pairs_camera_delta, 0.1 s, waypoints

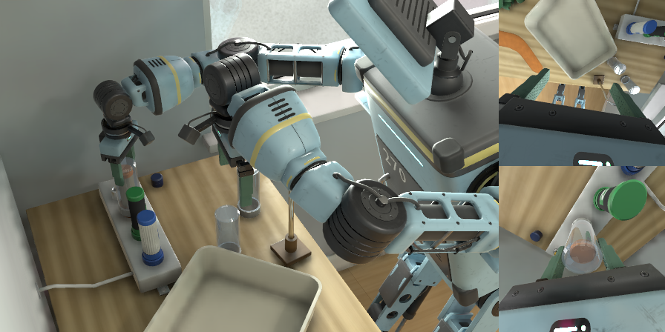R -299 15 1605, 1 77 64, -28 61 -74, 57. L -26 22 1196, 1 77 64, -33 -60 73, 110. Base. Camera 1201, -1 -77 -63

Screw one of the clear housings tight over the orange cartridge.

R: position x=+0 y=+3 z=+2 rotation rx=+0.4 ry=+30.3 rz=+25.4 grip=-11 | L: position x=-1 y=+0 z=+0 rotation rx=-0.1 ry=+0.1 rz=+0.0 | base forward=+0 left=+0 turn_left=+0.0
